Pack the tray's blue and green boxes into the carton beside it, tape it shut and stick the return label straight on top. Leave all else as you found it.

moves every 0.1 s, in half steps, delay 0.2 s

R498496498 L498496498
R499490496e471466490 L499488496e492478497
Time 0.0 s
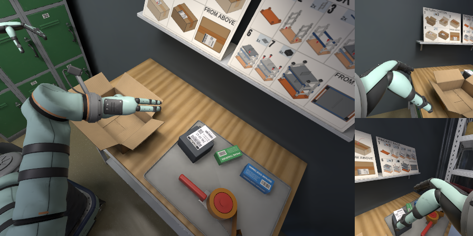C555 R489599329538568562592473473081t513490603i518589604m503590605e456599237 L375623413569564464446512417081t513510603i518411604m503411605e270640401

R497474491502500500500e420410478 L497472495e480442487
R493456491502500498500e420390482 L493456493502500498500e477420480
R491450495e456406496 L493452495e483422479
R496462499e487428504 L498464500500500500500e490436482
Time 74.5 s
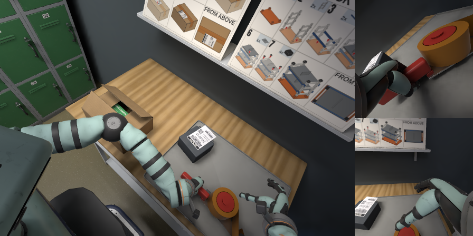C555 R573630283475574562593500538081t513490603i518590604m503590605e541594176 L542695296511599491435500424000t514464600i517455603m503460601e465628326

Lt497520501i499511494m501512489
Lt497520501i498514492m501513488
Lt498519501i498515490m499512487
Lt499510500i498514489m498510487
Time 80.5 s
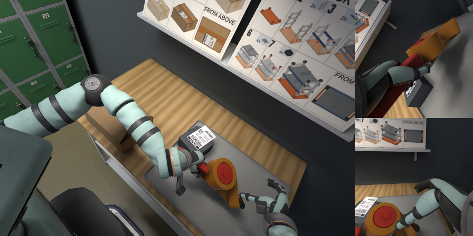C555 R573630283474574562593500538081t513490603i518590604m503590605e541594176 L533659313502598520411511456000t566459585i516473571m505475566e455604341

L476436539521528505500
L476436539521528505500
L479438535521526505500
L481442532521526505500
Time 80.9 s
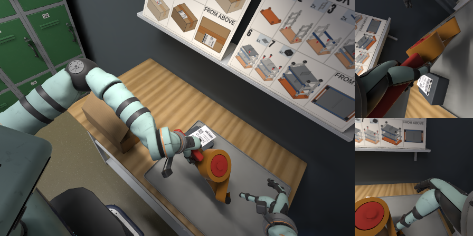C555 R573630283474574562593500538081t513490603i518590604m503590605e541594176 L528646323503593535403511479000t566459585i516473571m505475566e447596347

L486444528521528505500
L488446527521528505500
L493450523521526505500
R496498499 L495452521521526505500
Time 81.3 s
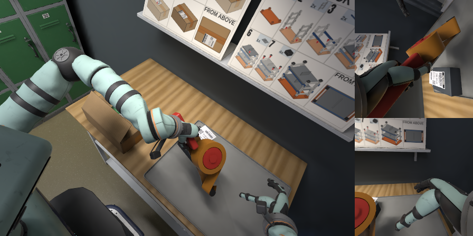C555 R573630283474574562593500538081t513490603i518590604m503590605e541593176 L525632331507585552400506504000t566459585i516473571m505475566e438590352

R487500504502498500500 L497454518519528505500
R476506511502496500500 L498456516519528505500
R459514520502494500500 L498458514521528505500
R441522530504492503500 L500456516521526505500
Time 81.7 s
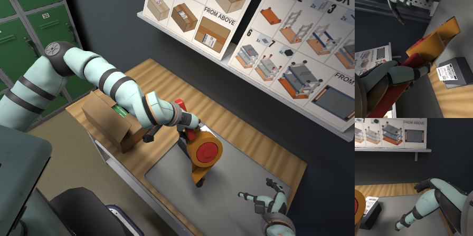C555 R571631284473574562592500539081t513490603i518590604m503590605e541594176 L525623336515576563403498526000t566459585i516473571m505475566e434588354

R426530538506488503500 L500456516519526505500
R417534544508486503500 L500458514519528507500
R412536546507486505500 L500458514521528507500
R412536546507486505500e542552547 L500458516519528505500
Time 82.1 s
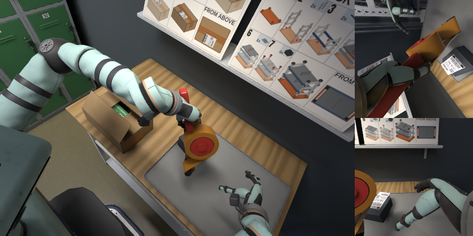C555 R559637291468571562589500545081t513490603i518590604m503590605e545597179 L526615339524567570410488542000t566459585i516473571m505475566e432587355

R412536546508486503500e541554553 L500458516519526505500
R410536547508486503500e541566563 L500458516521526505500
R410534549505486505500e538580574 L498458516521528507500
R412526550506486503500e531582579 L498456516519528507500
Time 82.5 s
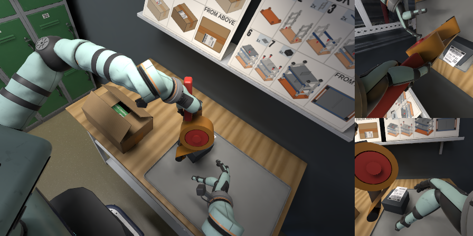C555 R540646302460567562584500554081t513490603i518590604m503590605e553608188 L527607343536556575421475557000t566459585i516473571m505475566e430587356

R411520552508488503500e521584590 L498458516519528505500
R411518556506490503500e516578599 L498460516521528505500
R412508560506492501500e504566610 L499456518521526507500
R412502562506492501500 L499458518519526507500
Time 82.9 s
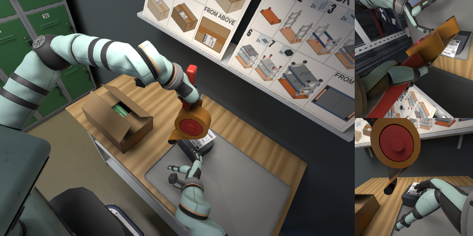C555 R520652313452563561578500562081t513490603i518590604m503590605e560626205 L528598347550546574437461567000t566459585i516473571m505475566e428586356

R414496564504492499500 L498462514519524505500
R416490564504494499500 L497466510516520504500
R416484564504496499500e465522614 L497474508512514504500
R418484565504496499500e458510609 L497484504506508503500
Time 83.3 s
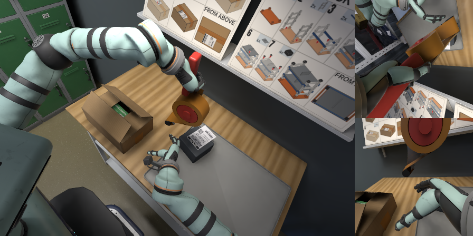C555 R500652329448560560574497567081t513490603i518590604m503590605e557640237 L529589351562537569454446570000t566459585i516473571m505475566e429585356

R420484565e453508602 L496490501502504500500
R419484567502496500500e445506595
R421486569502496500500e440500588
R423486569504498499500e435496581
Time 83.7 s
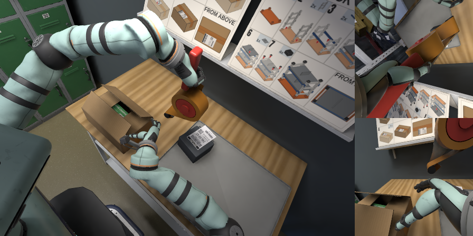C555 R484650342447560560573496568081t513490603i518590604m503590605e550642255 L529588352565535568457443570000t566458585i516473571m505475566e429585355

R425490570e432494575
R427490572e429490568 L497496495500500502500
R428492574e426486562 L497504493
R430496575e423484555 L496514489502500502500
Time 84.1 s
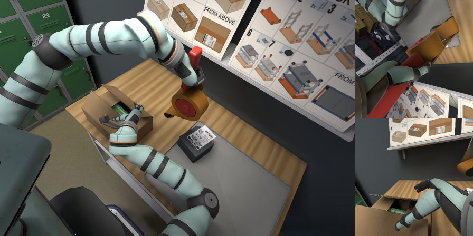C555 R465648360446559560571494570081t513490603i518590604m503590605e531640277 L529588352565535568457443570000t566458585i516473571m505475566e429585355

R437504570e426490546 L494534483503500507500
R447516561502500500500e434496535 L491550478505500509500
R468536538e457510516 L490566472506500511500
R488552514e480524499 L489578466508500513500
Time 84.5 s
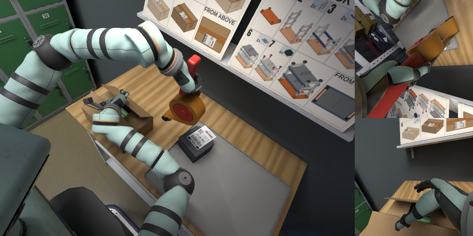C555 R451649374446559560571494570081t513490603i518590604m503590605e518638286 L528594350564536569459440569000t566458585i516473571m505475566e429586356

R500558502e493532493 L489584462508500513500
R504558499e497532491 L489588464510500514500
R502558498e497530491 L489588466510500514500
R500556498e495528491 L487584466508500513500
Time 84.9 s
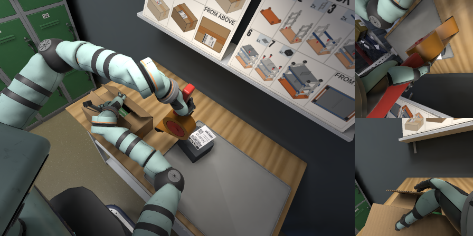C555 R448663378446559560571494570081t513489603i518590604m504591605e511644287 L526615342560535572465431563000t566458585i516473571m505475566e430591358

R500546498 L487586468508500515500
R502534498t496501500m497497501 L486582470508500515500
R502522500t494500500 L488572472506500513500
Rt492500499m496498501 L491558478504500511500
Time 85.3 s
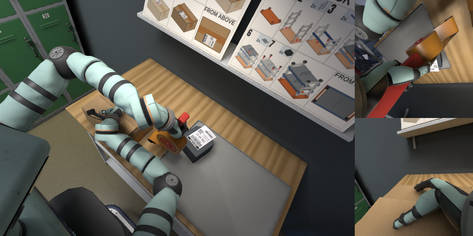C555 R448671378446558561571493570081t518490604i518589604m507591605e510648286 L523634335557535574472424558000t566458585i516473571m505475566e435596357

Rt490500499m495497501 L494540487503500507500
Rt489499499m494497501 L493522491501500504500
Rt488499499m493497501 L495508495501500504500
Rt487499499m492496502
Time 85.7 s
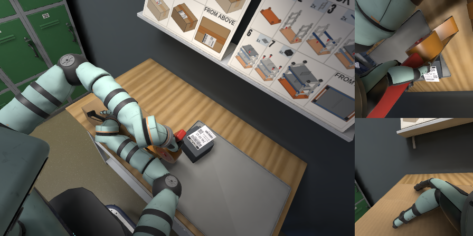C555 R448672378446558561572493569081t518490603i518589604m509591604e510649286 L522645332555535576475421555000t566458585i516473571m505475566e438600356

Rt487500499
Rt486500498m491496501
Rt486500498m491496501
Rt485500498m490495501
L500498502
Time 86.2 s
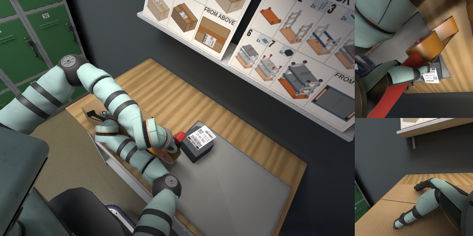C555 R448671378447558561572493569081t517490603i518589604m508591605e510649286 L522645332555535576476420555000t566458585i516473571m505475566e439600356

Rt485500498m490494502 L502498502
Rt484500498m490494502
Rm489494502
Rt484500497
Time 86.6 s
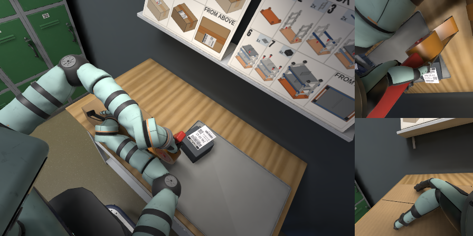C555 R448671378447558562572492569081t516489603i518589604m507591605e510649286 L522645332555535576476420555000t566458585i516473571m505475566e439600356

Rt483500497m489493501
Rm488493501 L495498503500500502500
Rt483500497 L493498507501502506500
Rt482501497 L484496514502504510500
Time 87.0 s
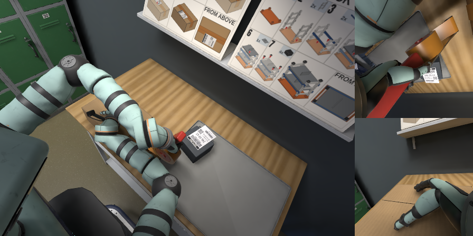C555 R448671378447558562572492569081t514489603i518589604m506591605e510649286 L522645332555535576476420555000t566458585i516473571m505475566e438600356

Rm488492500 L472496522506506515500
Rt483500497 L468496528508506517500
Rt484500497m488492500 L465496529508506517500
Rt485500498m488492501 L470496524506504517500
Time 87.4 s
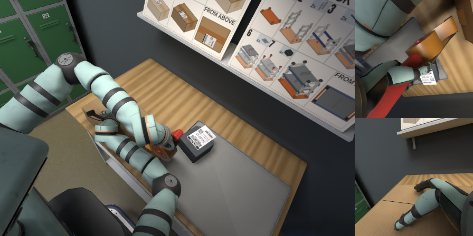C555 R448671378447558562572492569081t514489603i518589604m505591605e510649286 L518645335555537575483417553000t566458585i516473571m505475566e436599357

Rt486500498 L479498517504502513500t496491497
Rt487500498m487491501 L488498510505502509500t499495497
L493498507t500496497
Rt487500498 L495498505503502509500t500498499
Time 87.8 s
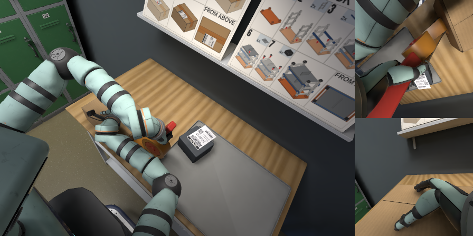C555 R448671378446558561571492570081t514489603i518589604m505591605e510649286 L513645339554539575491414551000t564450582i517471572m505475567e431597359

L495498503t498500502
Lt495502505
Rm487490501 L496498501503502505500
Rt488500498 L498498500503506505500
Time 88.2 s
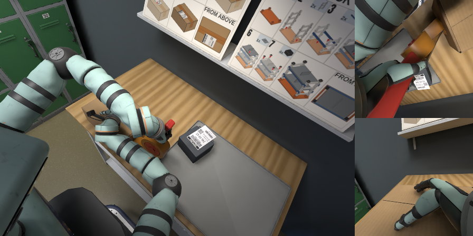C555 R448671378446558561571492570081t514489603i518589604m504591605e510648286 L512645340554540574492414551000t565450581i517472571m506475568e431597360

L501498496502512502500
L503498492500516498500
L503496492500520498500
Rt490500498m487489501 L501496496503522505500
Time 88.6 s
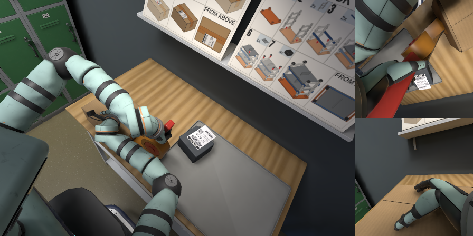C555 R448671378446558562571491570081t514489603i518589604m504591605e510648286 L512645339557539572493415552000t564451582i517472571m505475568e430598360

L500496500505518507500
Rt492500499 L500496500505512507500
Rt496499499 L500496502505508507500
Rt494500499m487489501
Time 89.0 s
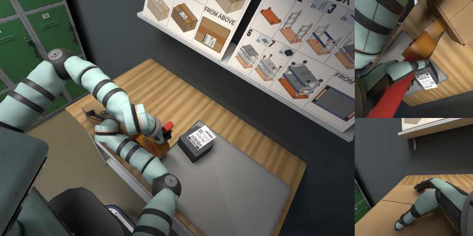C555 R448671378447558562571491570081t514489603i518589604m504590605e510649286 L513645338567538564499414552000t564451582i516472571m505475568e428601362

Rt498500499
Rt495500499m487489501
Rt499500500
Rt494501500
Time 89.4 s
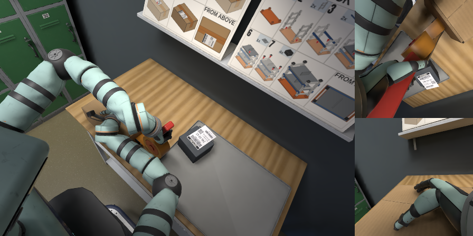C555 R448671378447558562571490570081t516489603i518589604m504590605e510648286 L514645338568538563501414551000t564451582i516472571m505475568e427601362

L495496503503502505500
Rt493502500 L491488507502500502500
L484476512500498498500
Rm487488500 L479462519497498493500
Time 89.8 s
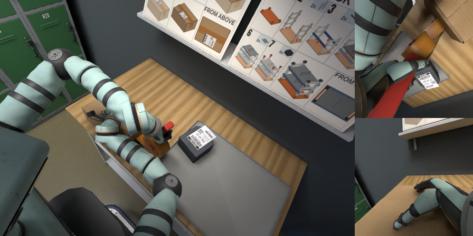C555 R448671378446558561570490570081t517489603i518589604m504590605e510648286 L513644338568538562500414552000t564451582i516472571m505475568e426601363

L474454524495498491500
Rt494503500 L470452526494498489500
L468452528492498489500
L465454529490500488500
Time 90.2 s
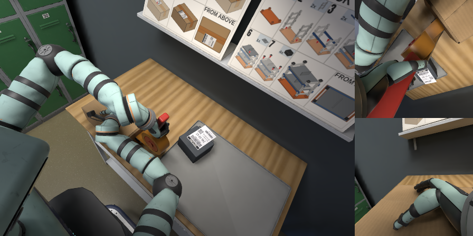C555 R448671378446558561570491571081t517489602i518589604m504590605e510648286 L509636342570534562491418556000t564451582i517472571m505475568e416599366

Rt494504501 L463458533488500486500
L462462535486500486500
Rm487487501 L460466537486502486500
Rt494505501 L456474538486502484500
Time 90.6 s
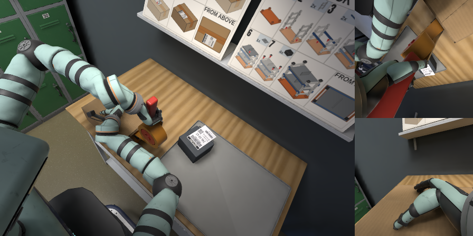C555 R448671378446558561570491571081t517489602i518589604m504590605e510648286 L503628347573531560480425563000t564451582i517472571m505475568e405600368

L454480540484502484500e413512497
L453482544484502484500e414508491
Rt494506501 L453484544484500484500
Rt495506501m487486501 L453488542484500484500
